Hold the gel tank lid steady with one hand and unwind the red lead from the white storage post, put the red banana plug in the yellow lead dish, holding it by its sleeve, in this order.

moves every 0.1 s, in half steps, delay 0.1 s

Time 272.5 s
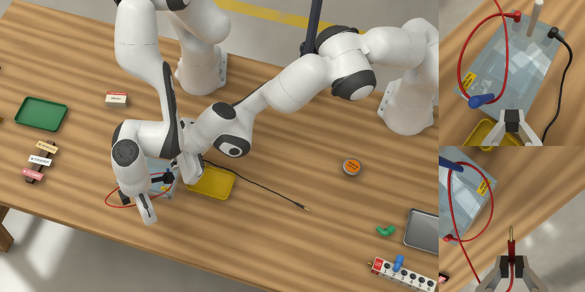C559 R436903446501600500537499407008e451789542 L456921484443581483470500596000e579828511

R487418550503568500500
R492424551503568500500
R495430554503568500500
R496434555503568500500
R498442553501568498500
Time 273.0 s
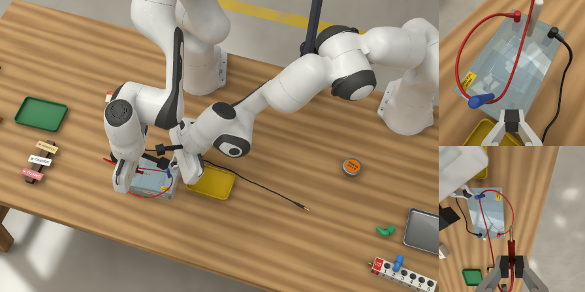C559 R433881460500600499470499404008e466778560 L456921484443581483470500596000e579828511

R503452550501568498500
R506458545503568500500
R509460542503568500500
R516460542503568500500
R526458542501564498500
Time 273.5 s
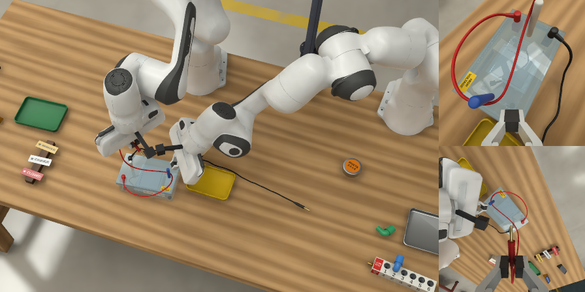C559 R435868473500600499417500444008e479775575 L456921484443581483470500596000e579828511

R544456535500542500500
R560458527503518500500e554510545
R560468513503504500500
R549478504
R529490502
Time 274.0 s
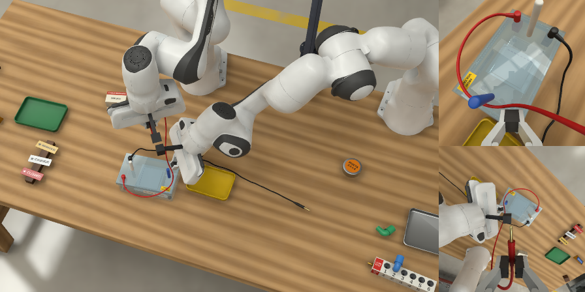C559 R448858481500600500405500469008e492776588 L456921484443581483470500596000e579828511

hold
hold
hold
hold
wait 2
L524492505501500496510
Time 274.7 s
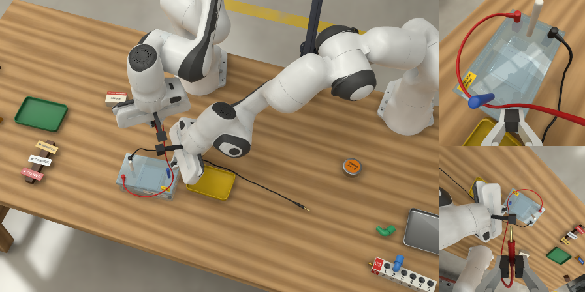C559 R450857481500600500405500469008e493777589 L456921484443581483470500596000e579828511

R503500500 L549470512502500494509
R513496500 L569444512502500494500
R526496499 L587434510503500490505
R540494497 L601434505502500487500
R552496497 L608438503505500484515
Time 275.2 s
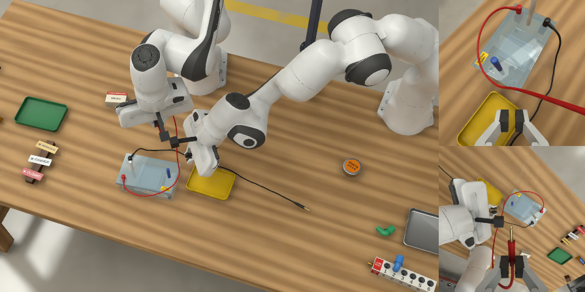C559 R453856481500600500405500469008e494777590 L471911486447583484470500595008e588810513

R569500494 L613444499506500482500
R577512488 L614446498506500482508
R566542475498500499500 L616452495507502480500
R548574463495500496500 L618454493507502480509
R523596460492500497500 L620458490506500479500
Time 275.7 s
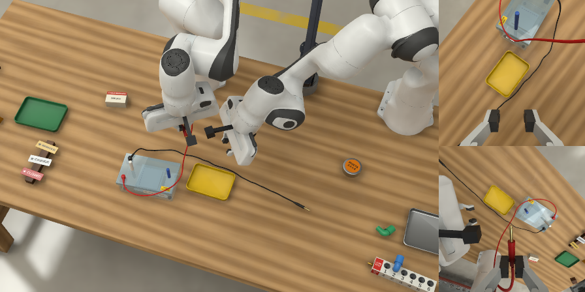C559 R472862476500600500405500469008e493777588 L505895486461591488470500596037e618785516

R506604459490500497500 L620462490506500479509
R500608463490500497500 L621466485507500478500
R504608465488500496500 L622470484507500478509
R512610471488500496500 L623470482506500479500
R521608476487500498500 L626472482506498479508
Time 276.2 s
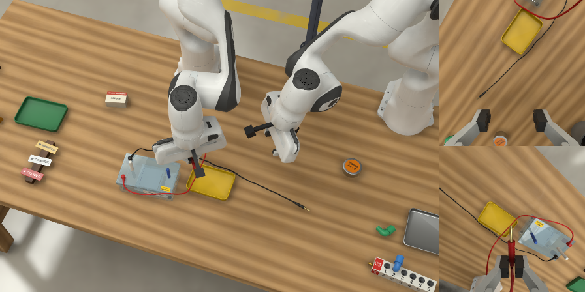C559 R474888467503600493405500469008e481775570 L535886483475597492471500596058e632776535

R536604485484500498500 L624474481506498479500
R546602499482500494500 L624478478504500481507
R543594522483498492500 L624480475506500482500
R532582544486498495500 L624484475505498484504
R515562556491500496500 L618486476504500485500
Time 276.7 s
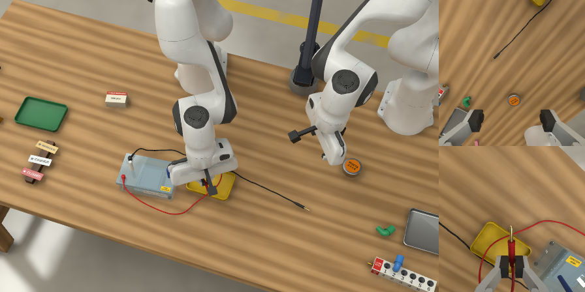C559 R485918467506598479405500469008e467784544 L572879476492600497471500596077e647776559

R500542560495500496500 L610490477504500488503
R494528551 L591492478503498490500
R496520539 L569496484502498491500
R496510522499500502500 L539498492
hold
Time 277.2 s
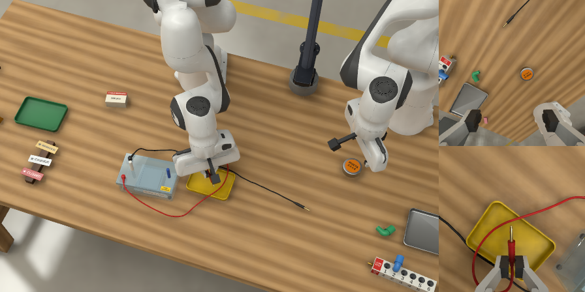C559 R485927480508597476405500469008e472786540 L596877471499600500470500595080e651778567

hold
hold
R507502498500522500500
R512504497500546500500
R510508497502554501500
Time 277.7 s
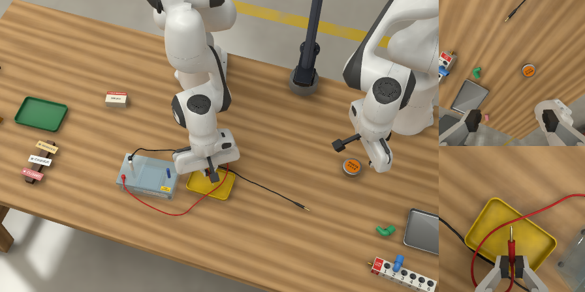C559 R486927480507597475403500475008e475786540 L597877471500600500470500595080e651778567

R505510496500552503500 L500500500
R503514500499552502500
R500514500499554502500
R498516499500554503500
R500518500500550503500
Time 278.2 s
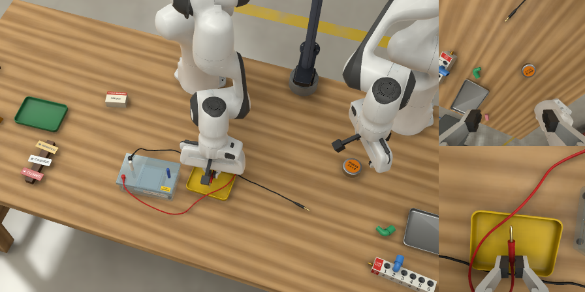C559 R487930480494597475404501527008e491788540 L597877471501600500470500595080e651778567

R499522502499540502500
R496524502500528500500
R496522502502514501500
R497518500
hold
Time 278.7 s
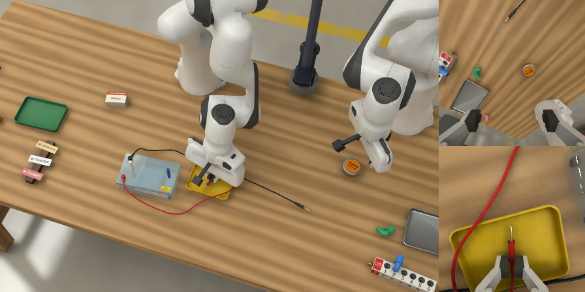C559 R486936480486597479417500556008e501793538 L597877471501600500470500595080e651778567

hold
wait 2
R502502501500500500510
R502502501500500500504
hold
hold
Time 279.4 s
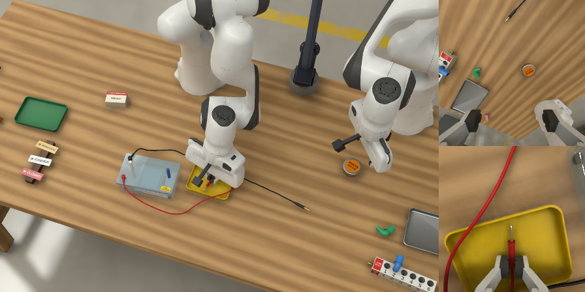C559 R486937480485597479417500556017e501794536 L597877471500600500470500595080e651778567

hold
hold
R500498500500500500505
hold
R500500500
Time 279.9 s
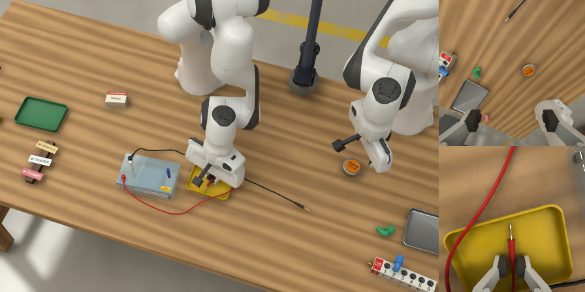C559 R486937480485597479417500556015e501794537 L597877471500600500470500595080e651778567

hold
R500500500500500500507
R500500500
R500500500500500500510
hold
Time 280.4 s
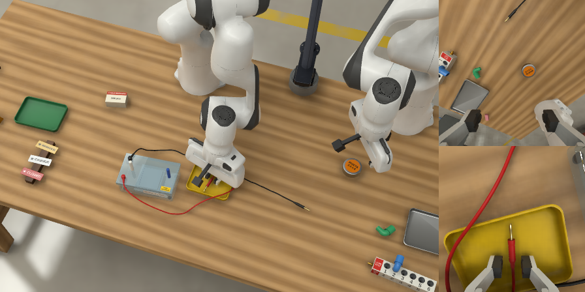C559 R486937480485597479417500556034e501794537 L597877471500600500470500595080e651778567

R500496500
R500478500
R500456500500500500506
R502440501
R502436504501500498500
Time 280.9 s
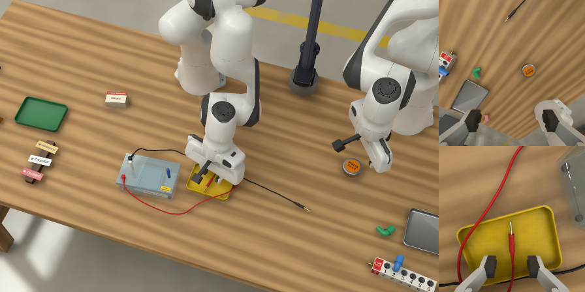C559 R486929480486597479417500556040e500788545 L597877471500600500470500595080e651778566

R504442505504500498524
R504458505507500498500
R504468505508500496500
R502472504506500495500
R502474504505500496500
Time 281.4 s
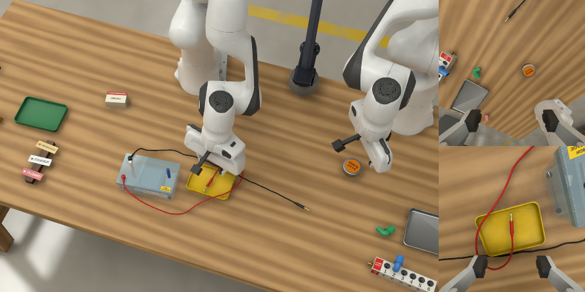C559 R487918481489598483417500556064e496781557 L597877471500600500470500595080e651778566

R504474505507500498500
R504474505508502496500
R501474506508502496516
R502472507508500496500
R504470508508500496500
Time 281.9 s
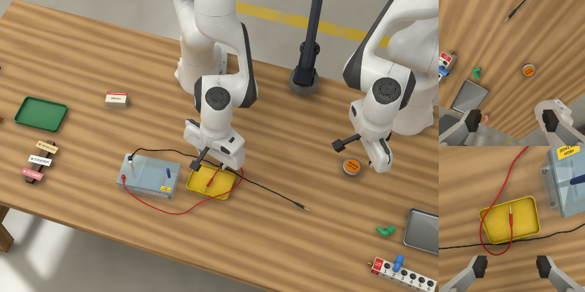C559 R488910483493599490417500556079e488777567 L597877471500600500470500595080e651778566

R507468508508500493500
R507468508508500493500
R506468509509500494500
R507462510508500496500
R508452513508500496500e554514561
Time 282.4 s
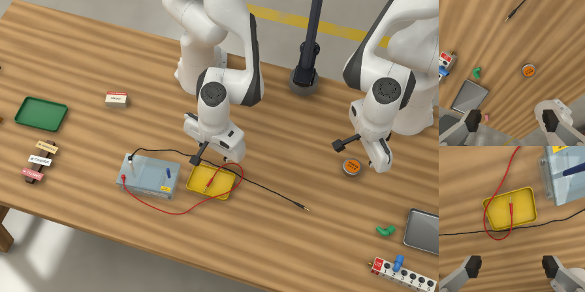C559 R489902485498600497417500556080e494777576 L597877471500600500470500595080e651778566

R509458512e553518552
R505478506e526510525
Re505502504
hold
R498502499501500498500
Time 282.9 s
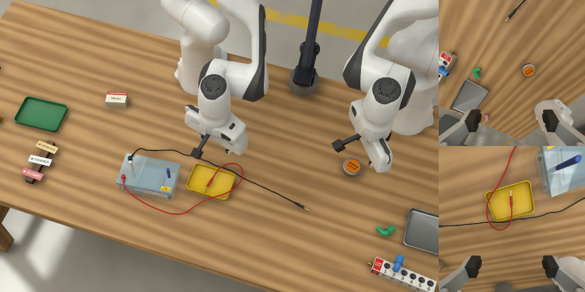C559 R491895487500600500417500556080e503779586 L597877471500600500470500595080e651778566

hold
R500500500
hold
hold
hold
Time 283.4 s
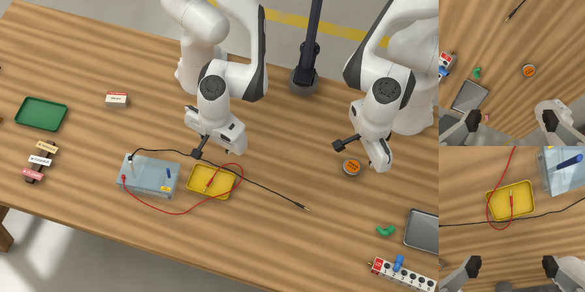C559 R491895487500600500417500556080e503779585 L597877471500600500470500595080e651778567

hold
hold
hold
hold
hold
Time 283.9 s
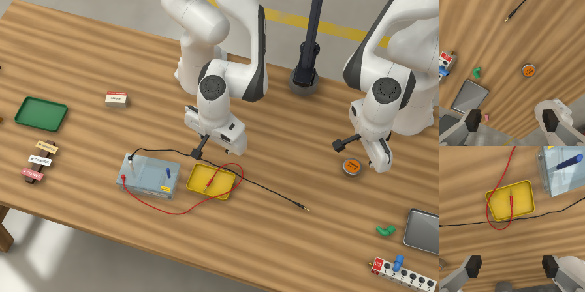C559 R491895487500600500417500556080e503779585 L597877471500600500470500595080e651778567

done
